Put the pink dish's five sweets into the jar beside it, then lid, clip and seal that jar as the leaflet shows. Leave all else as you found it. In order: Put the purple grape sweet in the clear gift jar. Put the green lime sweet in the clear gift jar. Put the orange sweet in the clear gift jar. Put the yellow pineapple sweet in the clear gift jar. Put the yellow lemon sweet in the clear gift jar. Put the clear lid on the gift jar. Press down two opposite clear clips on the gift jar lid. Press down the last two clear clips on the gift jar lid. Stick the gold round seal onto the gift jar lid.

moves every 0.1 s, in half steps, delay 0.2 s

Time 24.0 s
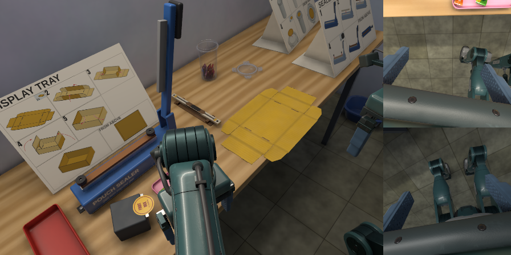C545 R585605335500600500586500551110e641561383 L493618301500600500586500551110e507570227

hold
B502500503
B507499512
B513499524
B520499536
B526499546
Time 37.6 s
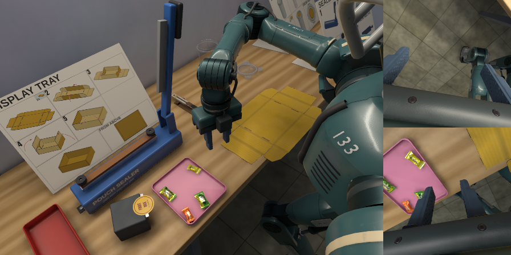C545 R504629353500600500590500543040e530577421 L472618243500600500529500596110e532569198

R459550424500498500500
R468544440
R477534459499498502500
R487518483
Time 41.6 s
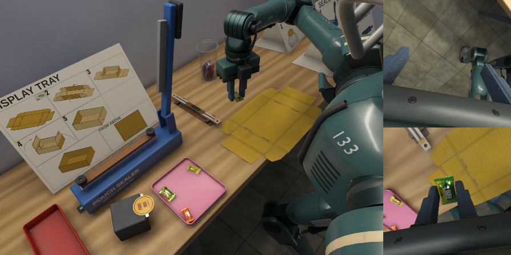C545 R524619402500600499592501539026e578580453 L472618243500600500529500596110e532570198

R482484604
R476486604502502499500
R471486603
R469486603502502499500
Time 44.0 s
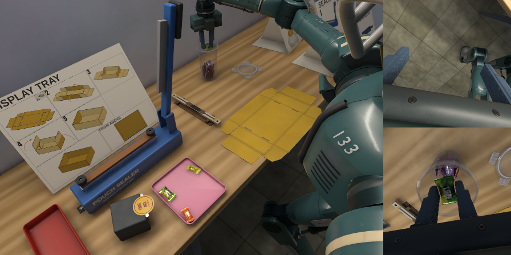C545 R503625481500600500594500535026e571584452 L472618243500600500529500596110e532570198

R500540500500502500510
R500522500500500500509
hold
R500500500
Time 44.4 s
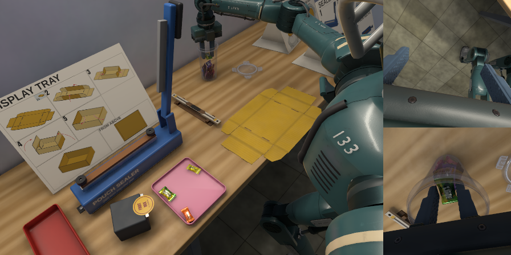C545 R504634481500600499594500534035e572587452 L472618243500600500529500596110e532570198

R500496500
R500474500
R500448500
R499422498
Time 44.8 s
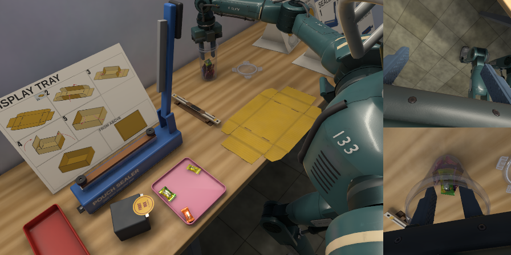C545 R504632481500600499594500534035e572586452 L472618243500600500529500596110e532570198

R500408494500500500497
R509430464
R517462431
R524486411499498498500
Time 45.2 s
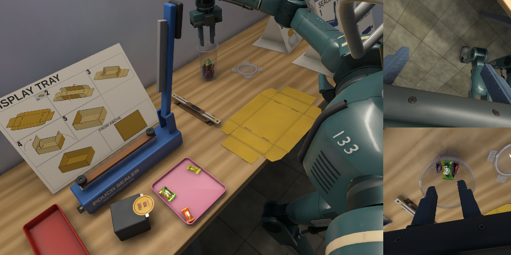C545 R504615478499600500594501534032e572581451 L472618243500600500529500596110e532569198

R526498402
R529506397499496498500e543506507
R529508397e536502505
R529510397498498501500
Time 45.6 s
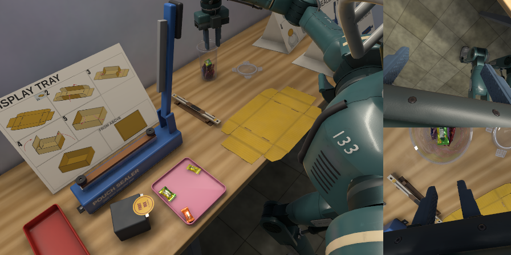C545 R510613458500600501593500536032e581582454 L472618243500600500529500596110e532570198

R529512397
R528512395498498499500
R528512395498496499500
R528512395
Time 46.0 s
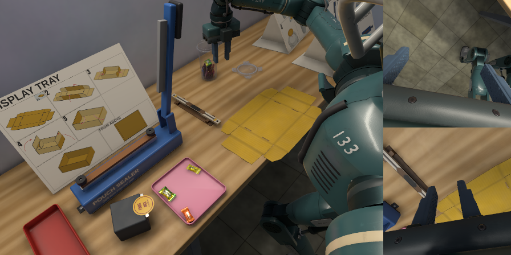C545 R517615436500600501593500537032e586583454 L472618243500600500529500596110e532570198

R527512398498498499500
R522512395498496499500e474490496
R515514393e461484494
R505514393498498499500
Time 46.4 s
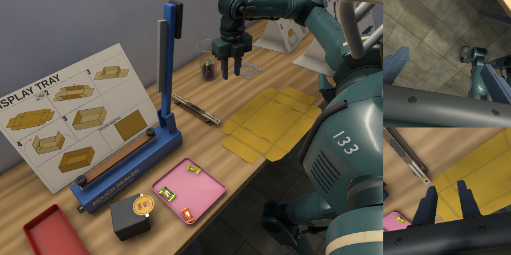C545 R523617415500600501592500540032e583582454 L472618243500600500529500596110e532569198

R491514395498498499500
R479516396498496499500
R469516398e404484463
R458516403498498501500e403482455
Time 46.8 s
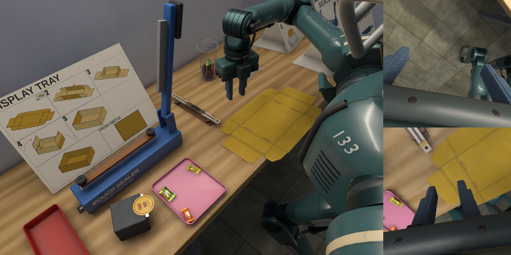C545 R521620392500600501591499542032e567579450 L472618243500600500529500596110e532569198

R453516407
R449518408498496501500
R448518410
R449516410500498500500
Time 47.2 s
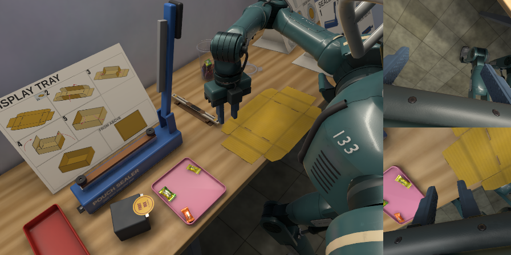C545 R512624371500600500590499543032e546576438 L472618243500600500529500596110e532569198

R449516410501498502500
R449520410e436498420
R449522410498496501500e444500420
R448528412
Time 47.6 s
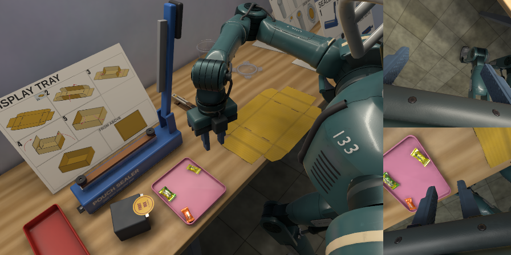C545 R502628352500600501589499545032e530576421 L472618243500600500529500596110e532569198

R451538416501498502500
R454546421501498502500
R456550427499496502500
R466544443
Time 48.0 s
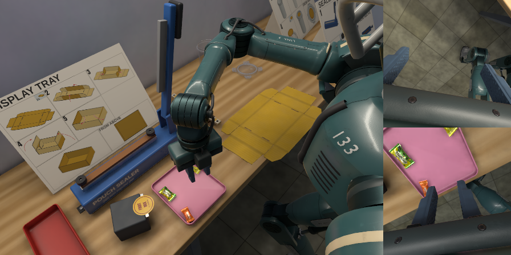C545 R492635333501600501589499547032e520579402 L472618243500600500529500596110e532569198

R478534462
R487518483
R495506495
hold
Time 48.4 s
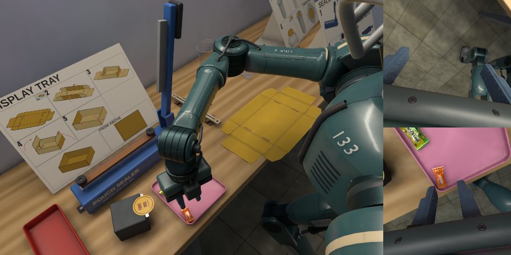C545 R486642324500600500588500548032e517583392 L472618243500600500529500596110e532570198

hold
R507522504
R512542507
R510544506
R505534503
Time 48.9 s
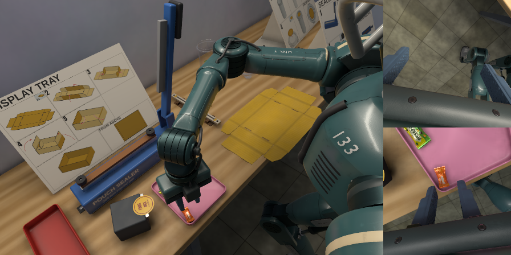C545 R488646324500600500588500548032e517586393 L472618243500600500529500596110e532570198

R502530501
R500524500
R500514500
R501506502
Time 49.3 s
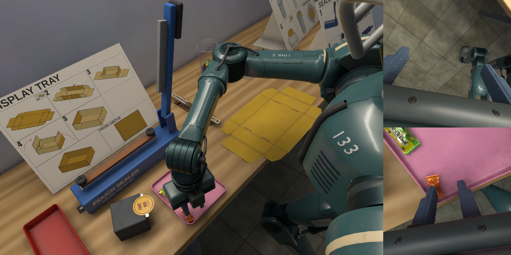C545 R488653325500600500588500548032e517589394 L472618243500600500529500596110e532570198

R506506509
R510506516
R512506522
R511504520
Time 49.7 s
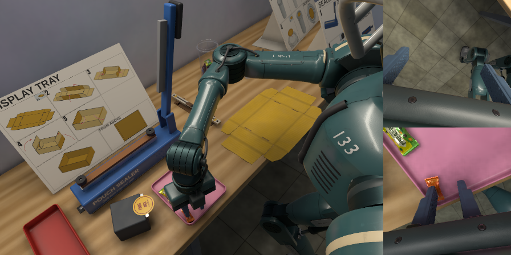C545 R489654325499600499588501548032e517589396 L472618243500600500529500596110e532570198

R503496510
R491490498
R480488489
R476492486
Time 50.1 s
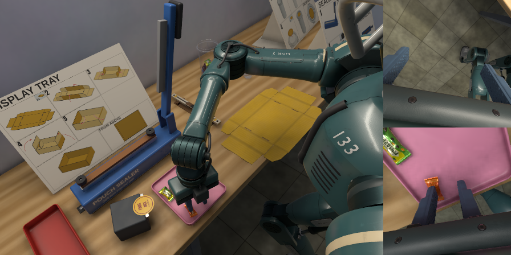C545 R490653328500600500588501548032e517588397 L472618243500600500529500596110e532570198

R483496492
R495498497
hold
hold
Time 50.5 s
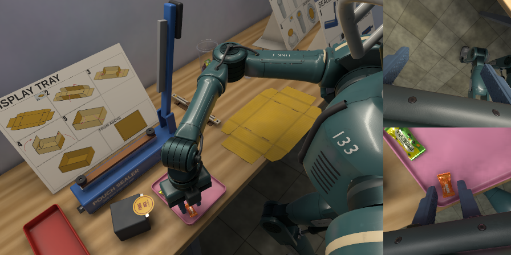C545 R486652326500600500588500548032e517588394 L472618243500600500529500596110e532570198

R498510501
R498518501
R500522500
R500518500502500499500
R500512500
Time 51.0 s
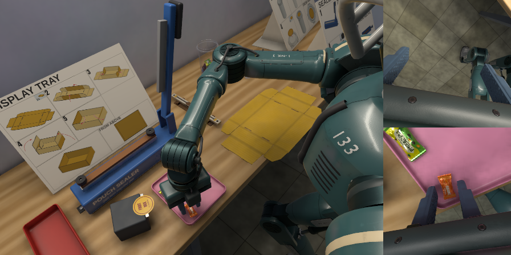C545 R486654326500600500588500548032e517590394 L472618243500600500529500596110e532570198

hold
hold
R500500500500500500478
hold
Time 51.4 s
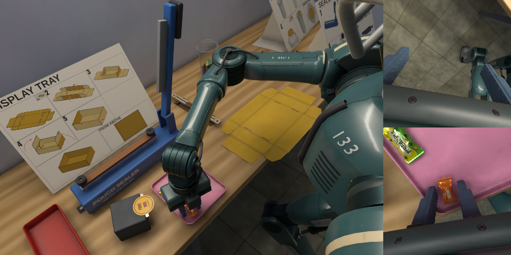C545 R486656326500600501588500548032e517590394 L472618243500600500529500596110e532570198

hold
hold
hold
hold
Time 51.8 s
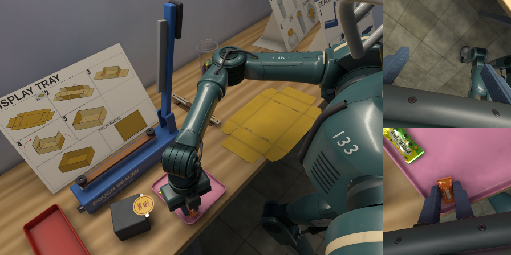C545 R486656326500600501588500548020e517590394 L472618243500600500529500596110e532570198

R500496500
R502474501
R503450505
R514432523500502500500
R526424545
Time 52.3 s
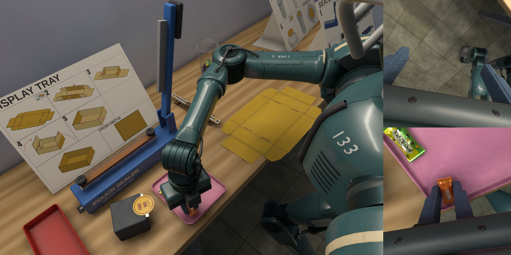C545 R486651326500600501588500548020e517588394 L472618243500600500529500596110e532570198

R537430563499502498500
R542444574499502498500
R547458583500502500500
R550470586499504498500
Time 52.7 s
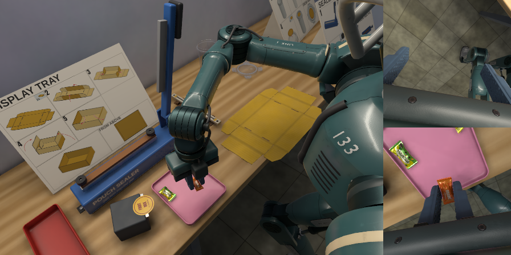C545 R493636339500600500589500546020e522580409 L472618243500600500529500596110e532570198

R550476588
R552478588501502498500
R552478590502502499500e572488576
R552476590e579488572
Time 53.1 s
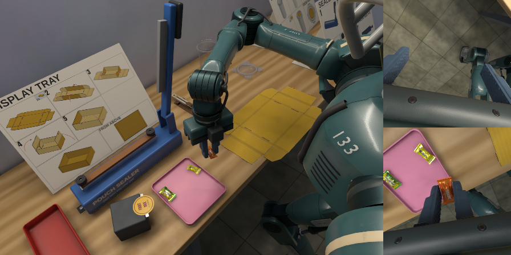C545 R504630358500600500590500544020e534578427 L472618243500600500529500596110e532570198

R552476590499502498500
R550476588499504498500
R549478591
R547478591501502498500
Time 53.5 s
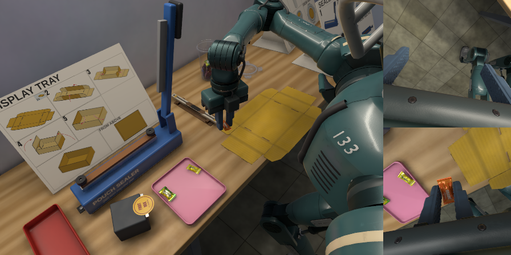C545 R515625378499600500591501542020e553577443 L472618243500600500529500596110e532570198

R539478595501502498500
R528478598
R517478603500504500500
R505480604e572510514
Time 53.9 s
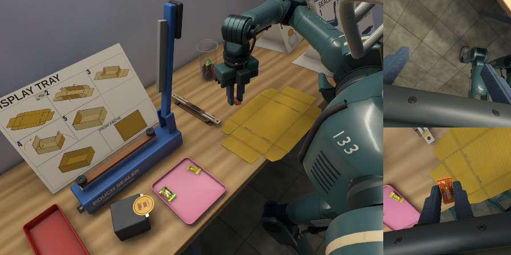C545 R523620398500600500591500541020e573580452 L472618243500600500529500596110e532570198

R492482603e552504507
R481484602502502499500
R473486602502504499500
R471486601
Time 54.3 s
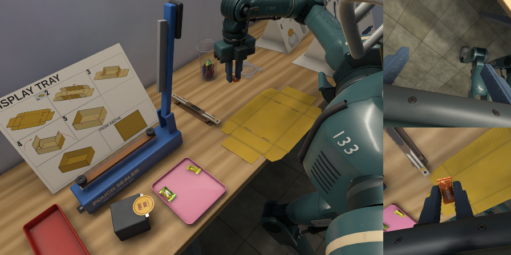C545 R522615420500600500592500539020e585582454 L472618243500600500529500596110e532570198

R471486601502502499500
R471486603
R471488601502502499500
R471490601502504501500
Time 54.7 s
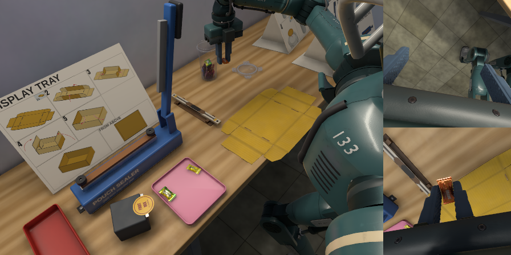C545 R515612442500600499593500538020e585582454 L472618243500600500529500596110e532570198

R471496601
R471500601502502501500e467486494
R471504601502502499500
R472504596502502499500
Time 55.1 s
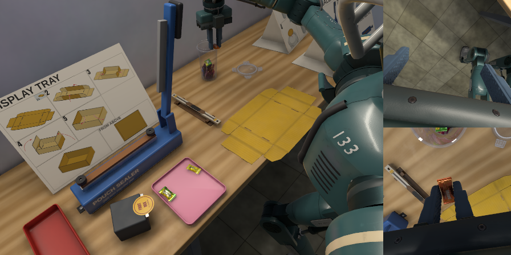C545 R509611463500600499593500536020e579580453 L472618243500600500529500596110e532569198

R477506578504502499500
R483506554504502501500
R489504530
hold
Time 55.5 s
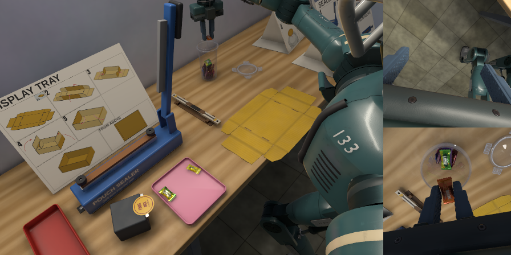C545 R504612480500600500594500534020e570578451 L472618243500600500529500596110e532569198

hold
hold
R500518500
R500538500
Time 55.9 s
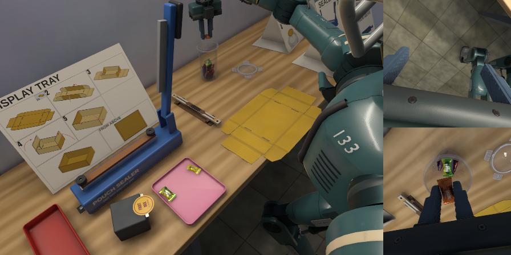C545 R503612481500600501594500534020e569578450 L472618243500600500529500596110e532569198

R500550500
R500554500
R500556500
R500554500
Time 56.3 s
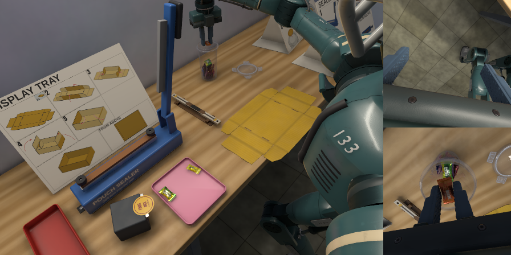C545 R503622481500600501594500534020e571582451 L472618243500600500529500596110e532569198

R500548500
R500538500500500500510
R500522500500500500509
hold
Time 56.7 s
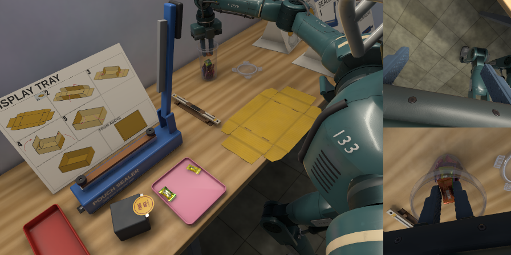C545 R503632481500600500594500534022e572586452 L472618243500600500529500596110e532569198

hold
R500494500
R500472500
R500446500
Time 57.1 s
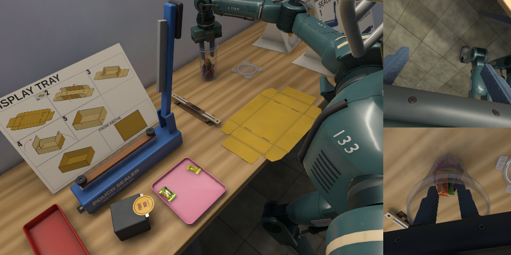C545 R503633481500600500594500534029e572586452 L472618243500600500529500596110e532569198

R499420498
R502408491500500500510
R510432458500496500500
R519466425500494500500
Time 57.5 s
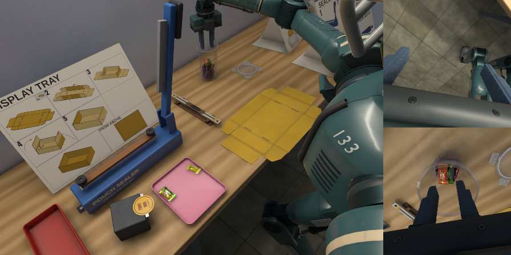C545 R504617481500600500594500534029e571581451 L472618243500600500529500596110e532569198

R527490406499492498500
R529502397498490499500e546502509
R530508393498490499500
R530508395498492501500
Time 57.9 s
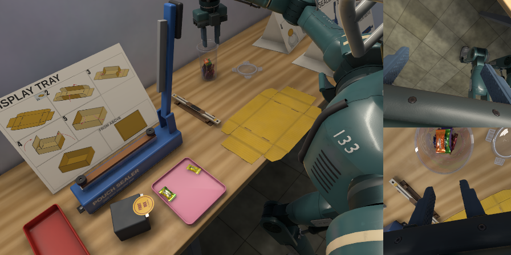C545 R509613462500600501592500540039e580581453 L472618243500600500529500596110e532569198

R530510395498492501500
R530512393498490499500
R528512393498490499500
R528512395498490499500
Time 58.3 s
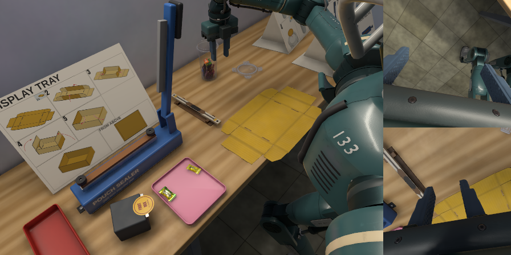C545 R516614440500600501589500546039e586582454 L472618243500600500529500596110e532570198

R528512393498492499500
R525512392498492499500
R517514392498490499500e468488496
R505516391498488499500e448482491
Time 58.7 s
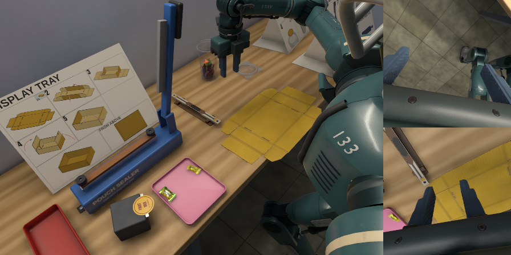C545 R522617417500600501586499552039e584582454 L472618243500600500529500596110e532570198

R487516394498490499500
R469518397498490499500
R450518406498490501500
R438518413498490501500
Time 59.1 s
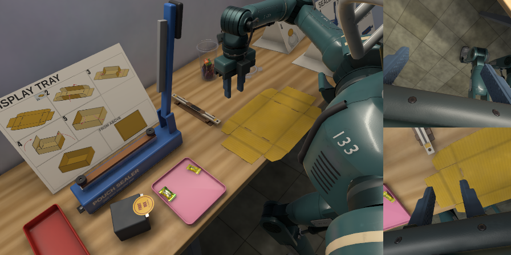C545 R520620395500600501581499558039e569579450 L472618243500600500529500596110e532570198

R432518421498490501500e404492449
R428520422498490501500e411490443
R426520422500490500500
R424518425500492500500
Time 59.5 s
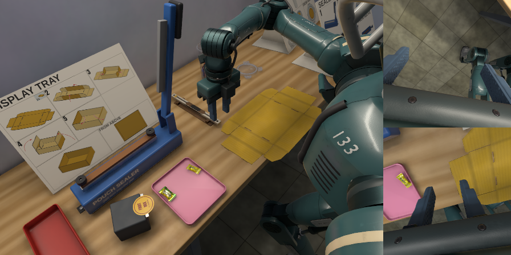C545 R506624377501600500577499564039e547577439 L472618243500600500529500596110e532569198

R424520425499492502500
R427524426499490502500
R427530426501490502500
R427536428501490502500
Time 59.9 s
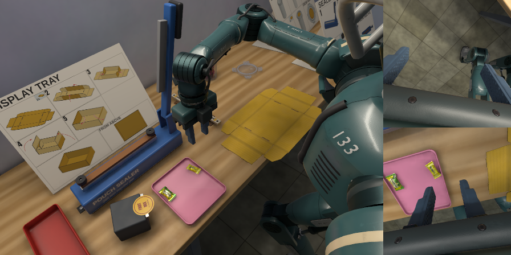C545 R490628360501600500572499569039e531578423 L472618243500600500529500596110e532569198

R433548433499490502500
R439552440499492502500
R450546453500492500500
R464534466
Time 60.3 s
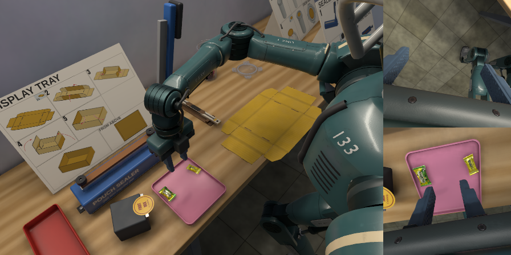C545 R476637345501600500567499574039e521583406 L472618243500600500529500596110e532570198

R481518484
hold
R498502501
hold
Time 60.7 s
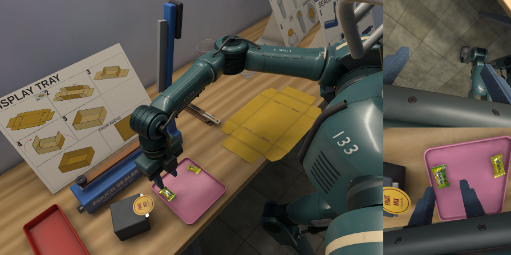C545 R471642340501600500566499575039e518586399 L472618243500600500529500596110e532570198

R501504502
R506522509
R512540513499500502500
R509542512
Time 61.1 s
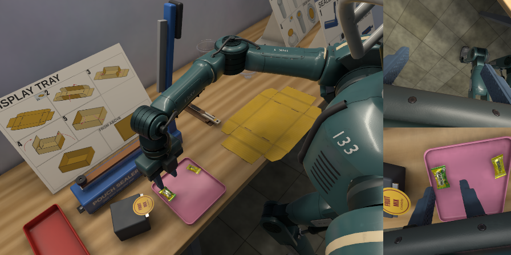C545 R472644341501600500566499575039e518587400 L472618243500600500529500596110e532570198

R504534507
R503530503
R502526499
R500516500
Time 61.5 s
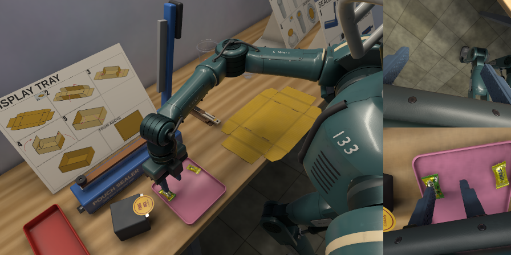C545 R473652343500600500566501575039e519591403 L472618243500600500529500596110e532570198

R501504502
R506504507
R512504513
R515504517
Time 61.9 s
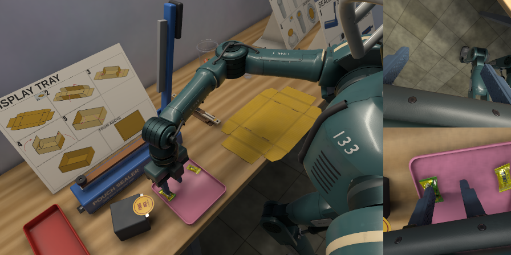C545 R474653343499600499566501575039e519592403 L472618243500600500529500596110e532570198

R515504517
R506496509
R498490499
R491488488
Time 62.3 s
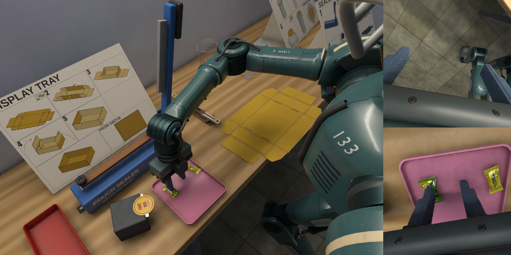C545 R476653346499600499566501575039e521591407 L472618243500600500529500596110e532570198

R485492483
R483498482
R485498481
R491498490
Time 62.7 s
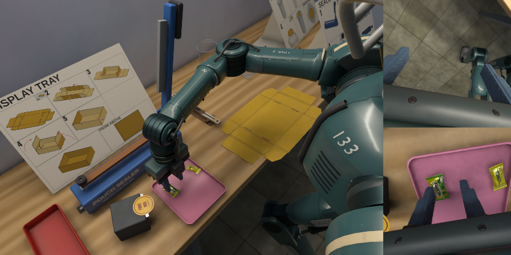C545 R473652343500600500566501575039e519591403 L472618243500600500529500596110e532570198

hold
hold
hold
R499510498500498500500
R499518496502496499500
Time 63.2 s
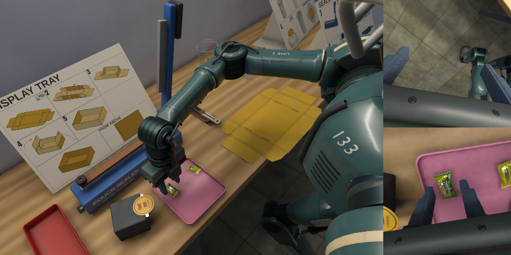C545 R472651341500600500566501575039e518591401 L472618243500600500529500596110e532570198

R499522498
R500520500500498500500
hold
R500504500
